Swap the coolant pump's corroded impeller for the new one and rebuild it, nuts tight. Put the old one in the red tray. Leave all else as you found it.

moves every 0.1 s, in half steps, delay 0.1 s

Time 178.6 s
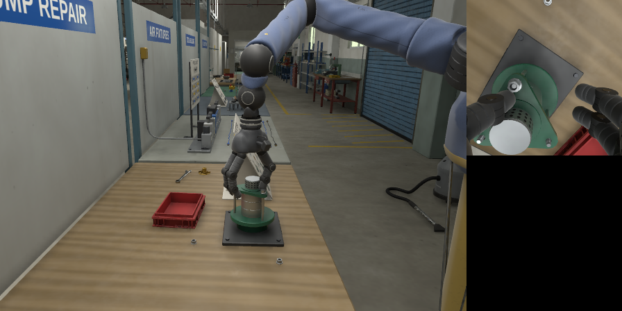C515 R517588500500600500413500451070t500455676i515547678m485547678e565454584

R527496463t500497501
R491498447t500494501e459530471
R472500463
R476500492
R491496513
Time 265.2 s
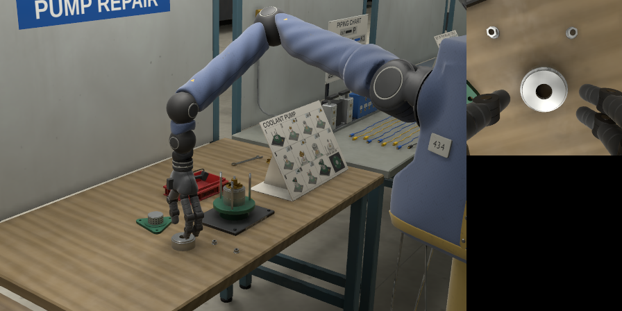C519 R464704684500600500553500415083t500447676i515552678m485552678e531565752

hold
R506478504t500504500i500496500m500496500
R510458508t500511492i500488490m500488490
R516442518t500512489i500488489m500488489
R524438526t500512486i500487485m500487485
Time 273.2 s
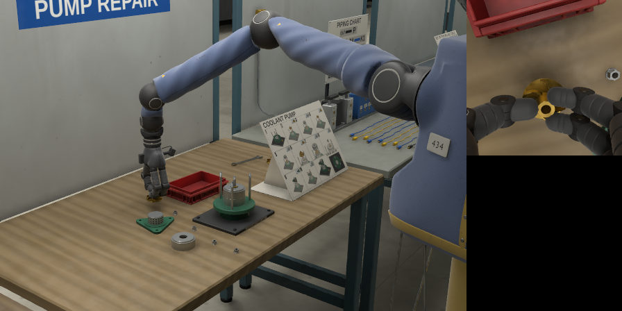C519 R433712758501600499553499415008t500482658i515512660m485513660e529568750

R502510500
hold
R504496500
hold
hold
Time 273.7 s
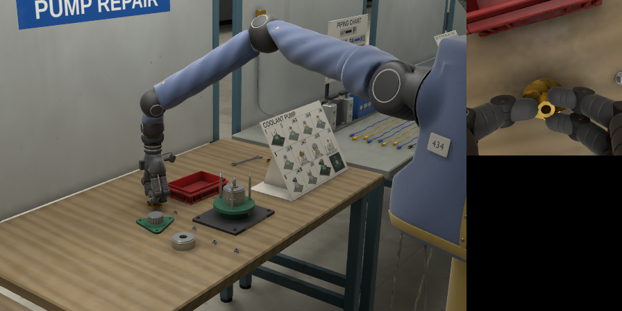C519 R433716758500600500553500415008t500482658i515512660m485513660e528570750

hold
R504494500
hold
R504494500
hold
Rt500503500i500497498
hold
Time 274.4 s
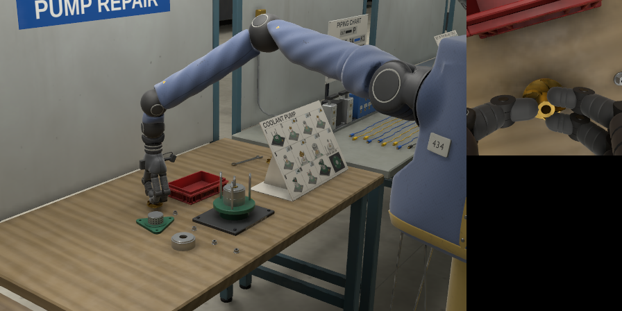C519 R433716758500600500553500415008t500482658i515512660m485513660e528569750

R504500498
R504504498
R502508500
R502508500
R502508500
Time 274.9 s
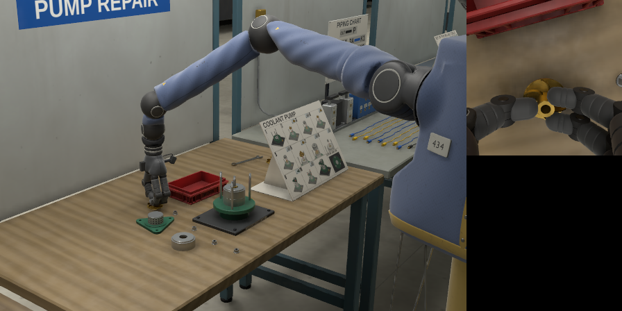C519 R433718758500600500553500415008t500482659i515512660m485513660e528570750

R504494500
hold
hold
hold
R502496498
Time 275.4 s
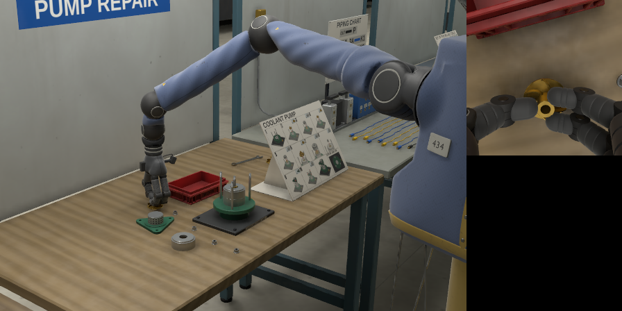C519 R433718758500600500553500415008t500482659i515512660m485513660e528570750

hold
Rt500502499i500498499m500497499
Rt500501500i500499500m500499500
Rt500499500i500501500m500501500
Rt500497500i500503500m500503500
Rt500496500i500504500m500504500
Rt500495500i500507500m500507500
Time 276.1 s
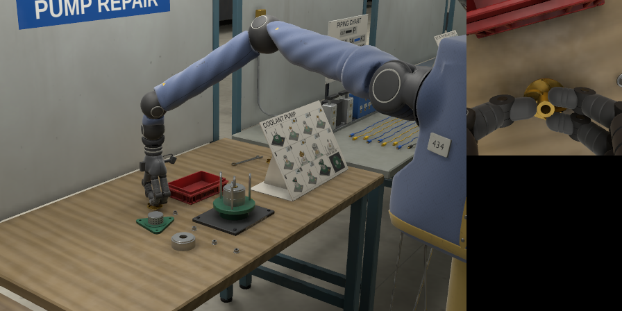C519 R433718758500600500553500415011t500480660i515514660m485514660e527570750

Rt500489500i500514500m500514500
Rt500484503i500521504m500521504
Rt500483511i500525517m500525517
Rt500477516i500519515m500519515
Rm500511508
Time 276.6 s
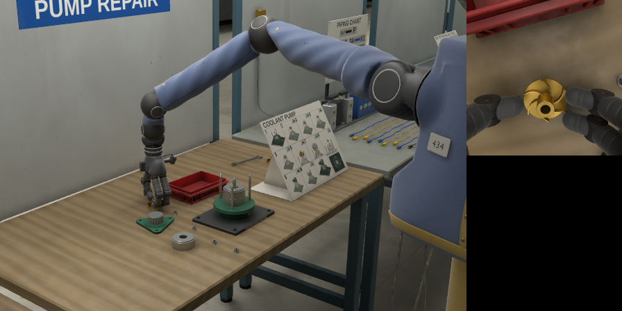C519 R433718758500600500553500415052t500463664i515537667m485537668e527570750

Ri500509504m500509504
Ri500510503m500509503
Rt500492500i500506502m500505502
Rt500486500i500504501
Rt500496500
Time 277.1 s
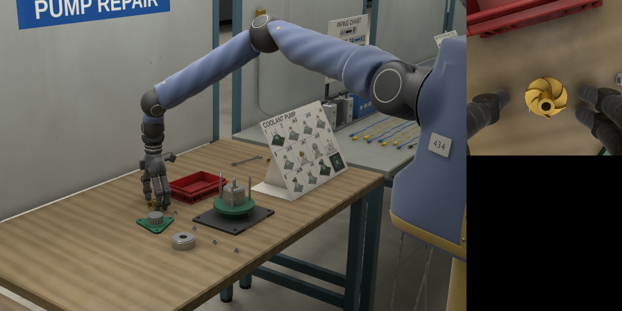C519 R433716759500600500553500415082t500446677i515550677m485551678e527570750

Rt500504500
hold
R506502496t500507500i500504501
R506488496t500505500
R506468496i500505501m500503500
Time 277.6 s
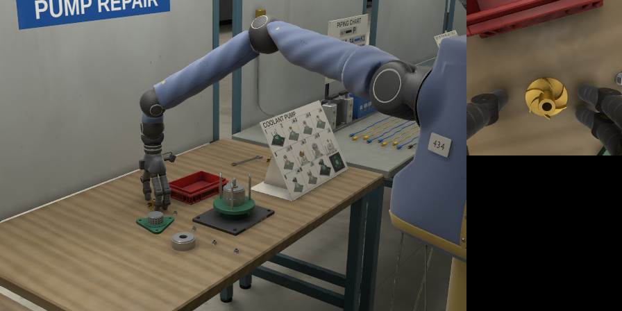C519 R433716759500600499553499415083t500445677i515550678m485551678e527571750

R506446498t500499500i500502500m500501500
R508432498i500499500
R514426496
R520426494
R532430490
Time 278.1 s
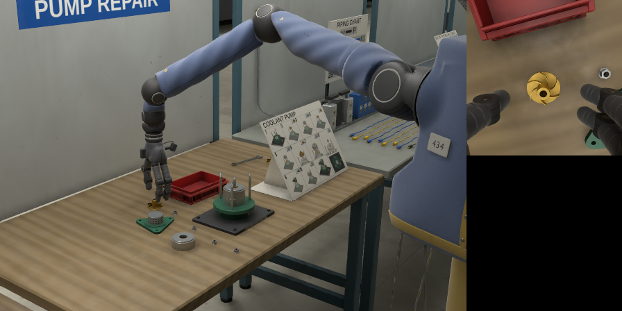C519 R434704758500600500553500415084t500446677i515553678m485553678e531561751

R542436486
R550442484
R556448480
R560452480
R560452480
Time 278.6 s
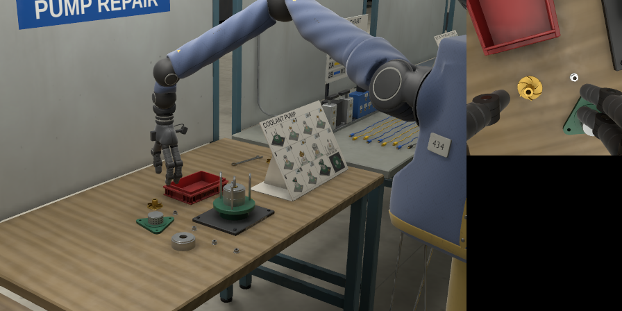C519 R445689754499600500553501415084t500446677i515553678m485553678e542544752

R560454480
R560454480
R564458480e544470506
R566462478
R568468478
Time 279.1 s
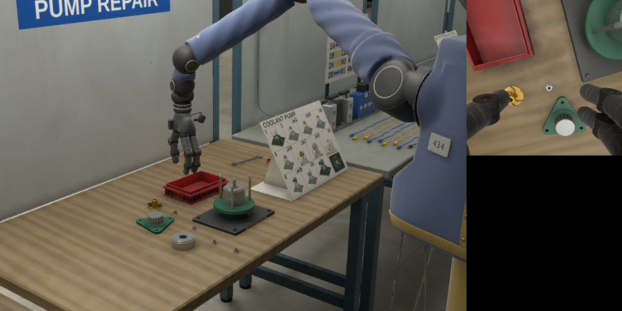C519 R460677749499600501553501415084t500446677i515553678m485553678e556531753

R570476478
R570484476
R572490476
R572494476
R574496474
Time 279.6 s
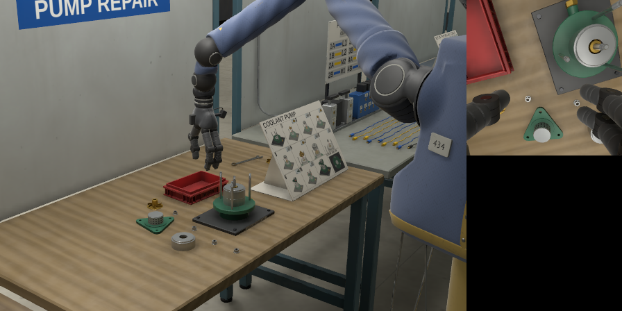C519 R478672744499600501553501415084t500446677i515553678m485553678e570522754

R574498474
R572500476
R570506474
R562522478
R540550486
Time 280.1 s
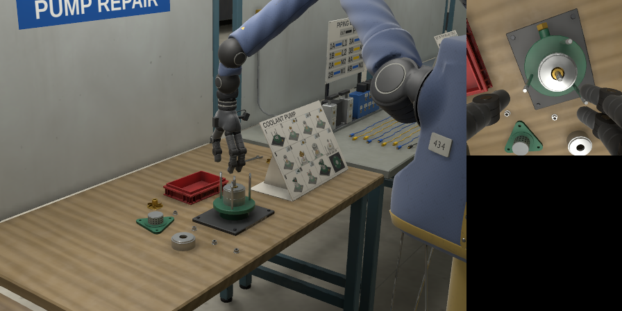C519 R497673737499600500553501415084t500446677i515553678m485553678e582516754

R516572494
R504576498
R500566498e462548518
R502548498e470542514
R502532496
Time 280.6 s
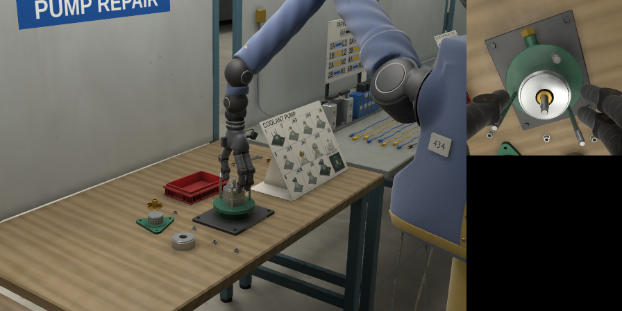C519 R502690736500600500553500415084t500446677i515553678m485553678e577525757

hold
R502502498
hold
hold
hold
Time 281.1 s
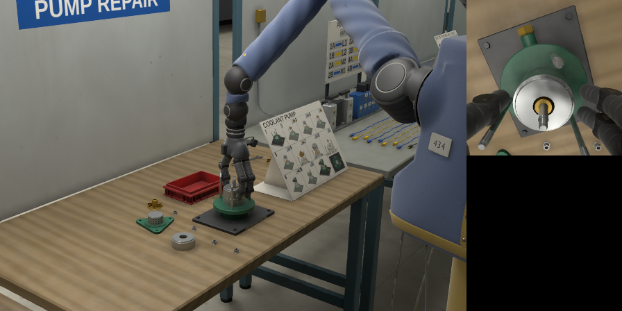C519 R502694736500600500553500415084t500446677i515553678m485553678e575528758

hold
R500498498
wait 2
Rt500502500i500499500m500498500
Rt500505500i500495500m500495500
hold
Rt500505499i500495500m500495500
Rt500505496i500495497m500495497
Rt500505494i500495494m500495495
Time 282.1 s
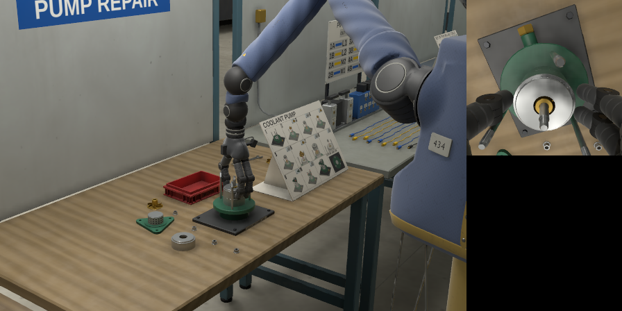C519 R502694736500600500553500415073t500452676i515548678m485548678e575528758

Rt500501499i500495493m500495493
Rt500499502i500499497m500496492
Rt500507499i500497501m500498501
Rt500516496i500493502m500494504
Rt500522493i500487500m500489503
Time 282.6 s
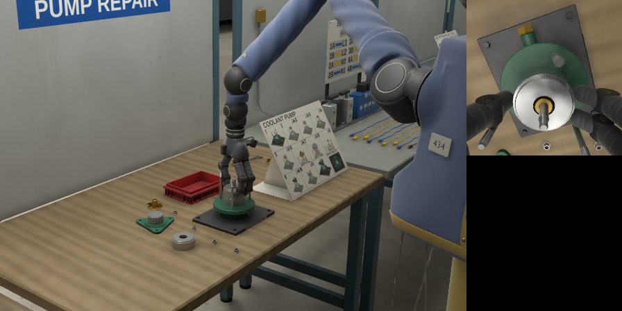C519 R502694736500600500553500415067t500453674i515543673m485543670e575528758

R502486498i500485498m500486499
R502470498t500518495m500485498
R502446498i500484497m500485497
R502426498
R502420498
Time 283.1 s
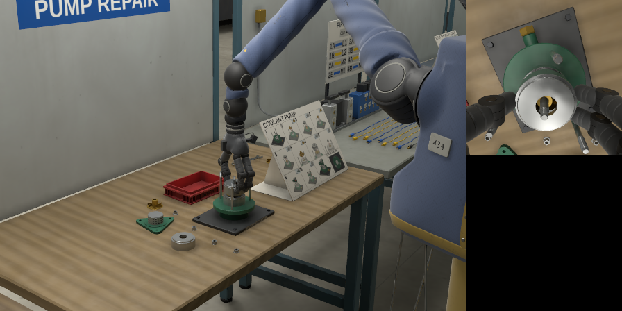C519 R502689736500600500553500415064t500457672i515544675m485543675e577524757

R502426498
R500450498
hold
R500494500
hold
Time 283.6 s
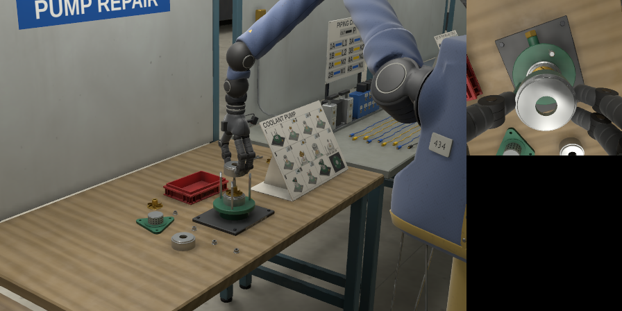C519 R502675736500600500553500415064t500457672i515544675m485543675e584516754

hold
R498488512
R492476534500502500500e502504502
R482476564
R474486590500500500500
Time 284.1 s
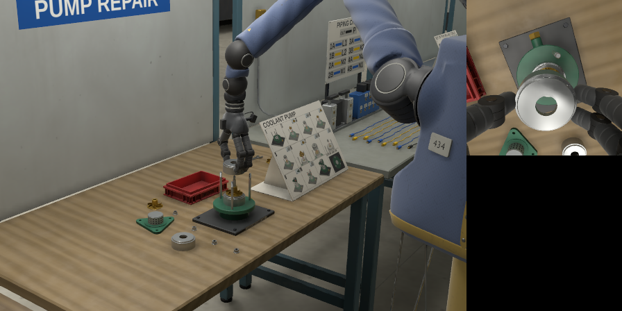C519 R500672741500600500552500415064t500457672i515544675m485543675e585516754

R469496604
R467498608
R467502606
R469506606
R471518602
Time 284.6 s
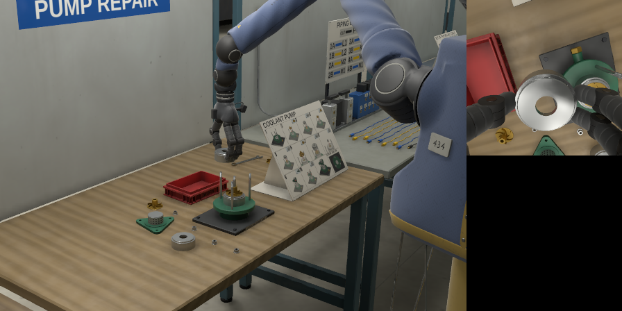C519 R492673765500600499552499415064t500457672i515544675m485543675e581518754

R469528602
R471538600e446560518
R471540598
R477542598
R487542598
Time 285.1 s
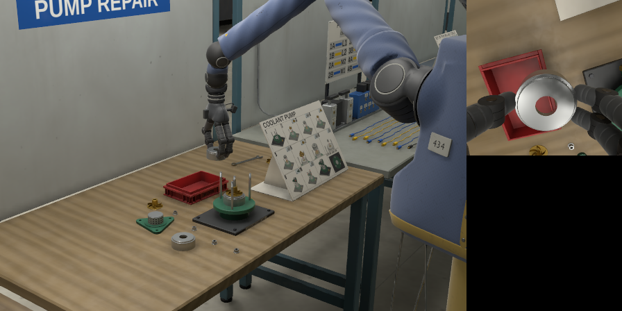C519 R484683795501600498552498415064t500457672i515544675m485543675e567531758

R507542596
R527544592
R544552578504500502500
R552566560
R542570538
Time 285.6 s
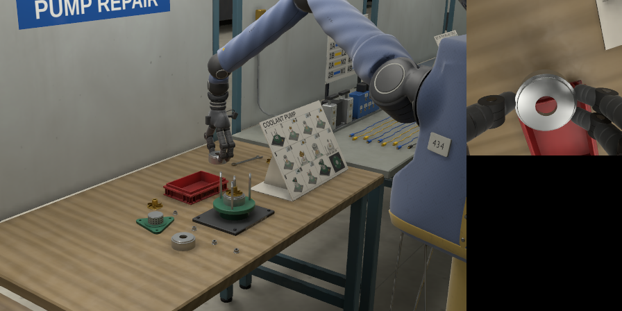C519 R487695817500600499552499415064t500457672i515544675m485543675e562541760

R524568518
R510556504
R504544498
R500524498
hold
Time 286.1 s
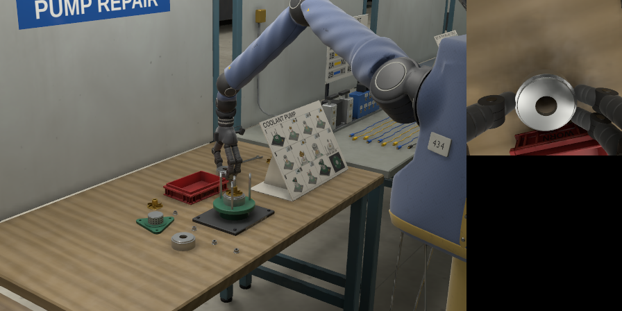C519 R493711823500600500552500415064t500457672i515544675m485543675e560551763

hold
hold
hold
R502500498
R502504498
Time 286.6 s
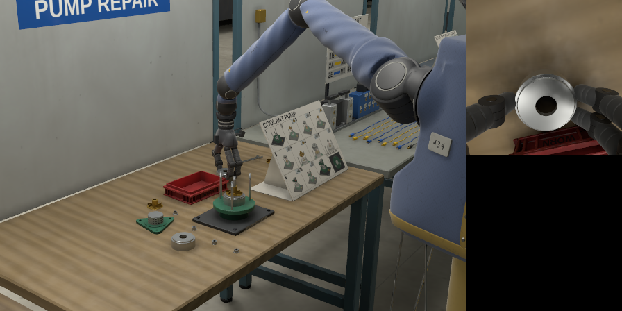C519 R493713823500600500552500415064t500457672i515544675m485543675e559552763

R502506498
R500506498
R500506498
R502494498
hold
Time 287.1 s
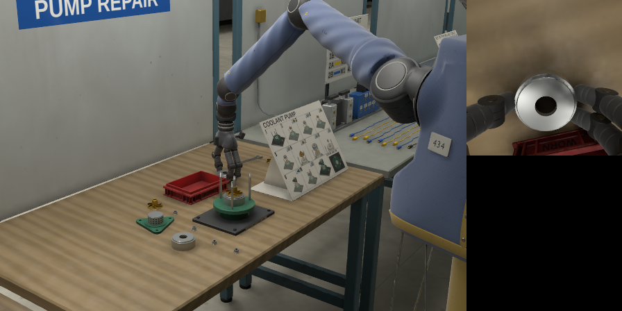C519 R493715823500600500552500415064t500457672i515543674m485543674e558554763

R500494498
hold
hold
hold
R502496498t500510498i500492499m500492499
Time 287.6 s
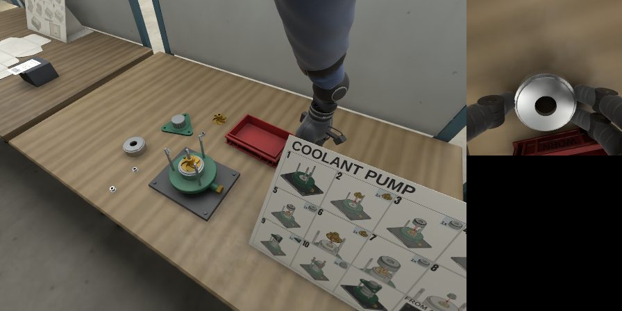C551 R555641364500600500419500441064t500456672i515543674m485543674e501480293

Rt500501500i500499500m500499500
Rt500499502i500501502m500501502
Rt500498504i500503504m500503504
Rt500497503i500504503m500503503
Rt500493502i500506502m500506502
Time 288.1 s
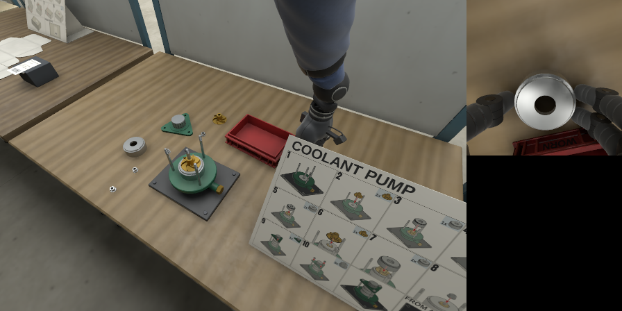C551 R555641364500600500419500441070t500453675i515546677m485546678e501480293

Ri500505500m500506500
Ri500504500
Rt500498500
hold
hold
hold
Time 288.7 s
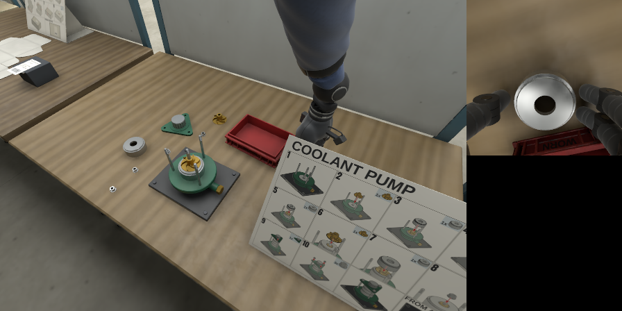C551 R555641364500600500419500441083t500447676i515552678m485552678e501480293

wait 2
R498488498
R498470498
R498454498
R498446498
R498454500
R498474500
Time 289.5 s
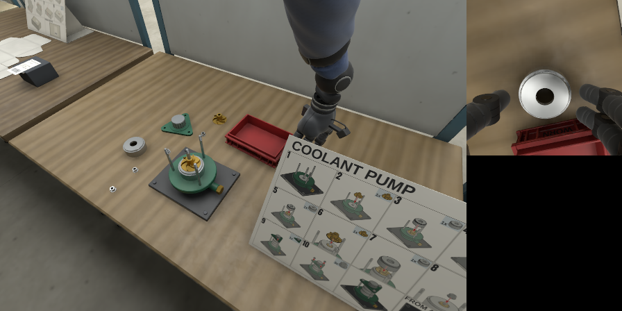C551 R555634364500600500419500441083t500447676i515552678m485552678e500474291

hold
hold
hold
R490472505t500508497i500492497m500492497
R477446514t500512490i500488490m500488490
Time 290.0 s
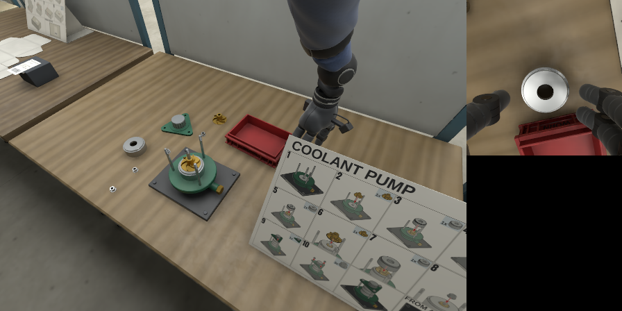C551 R555631364500600500419500441083t500447676i515552678m485552678e500473290

R455434532t500512488i500488488m500488488
R434440544t500513486i500488486m500488486
R414446538t500510491i500489491m500489491
R406448522i500490495m500490495e490476497
R402450497i500498498m500498498e494468481
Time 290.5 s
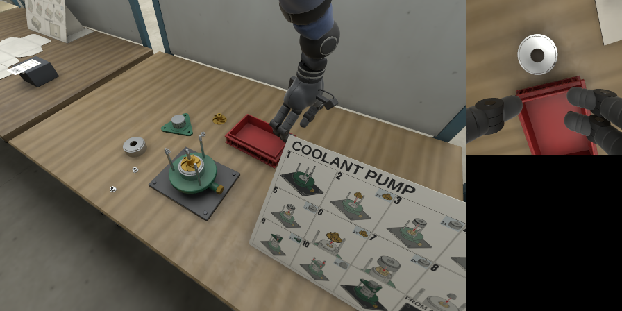C551 R542617372501600500419501441044t500466660i515532662m485532661e497463289

R399450479t500502500i500497500m500497500e494464473
R401450467t500503500i500498500m500498500e495462467
R401454461t500496503i500496499m500497499e495466465
R401458459t500502500i500499500m500499500e495470467
R401464459
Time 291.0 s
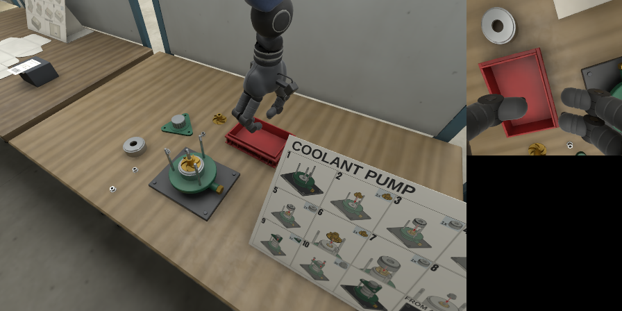C551 R516605367501600501420501441035t500469659i515526660m485527660e495450278

R397474459
R395482458
R393490458
R394496456
R395502456
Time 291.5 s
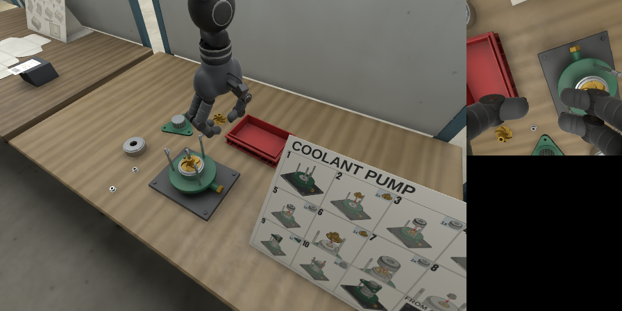C551 R487599355501600501420501441033t500472659i515526660m485527660e493441268

R401514459
R430548472
R465580487e522558546
R488588497
R498574500
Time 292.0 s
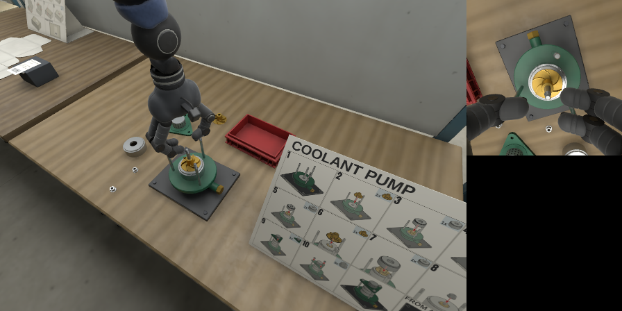C551 R470608348501600500420501441033t500472659i515526660m485527660e494446272

R498554496
R496536496
R498518496
hold
hold
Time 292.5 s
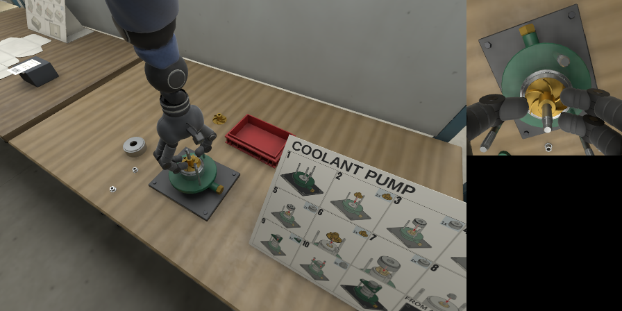C551 R470622348500600500420500441033t500472659i515526660m485527660e497454279

hold
Rt500504500i500495500m500495500
hold
Rt500504500i500495500m500495500
Rt500503500i500495500m500495500
Rt500503500i500495500m500495500
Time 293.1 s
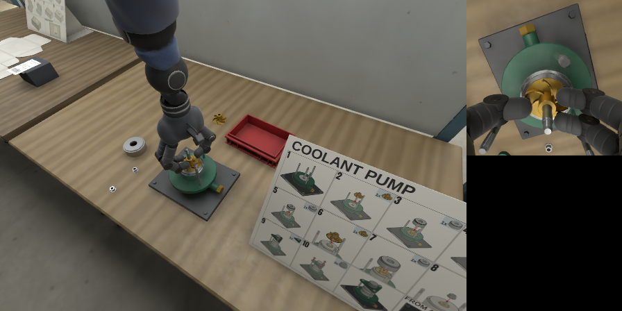C551 R470622348500600500420500441023t500476659i515521660m485521660e497454279

Rt500503500i500495500m500495500
Rt500504500i500495500m500495500
Rt500504500i500495500m500495500
Rt500504500i500499500m500495500
Rt500504500i500501500m500495500
